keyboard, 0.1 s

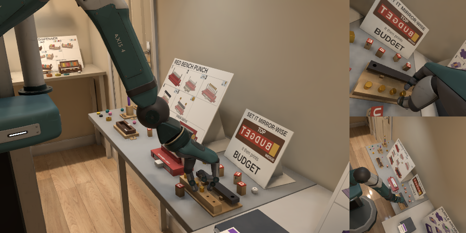R 57 432 718, 0 100 0, 100 0 3, 10, tips 15 29 125, 15 65 125, 6 43 74. Base. Camera 474, -1 32 95, 100 3 0

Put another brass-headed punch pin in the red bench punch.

> x7
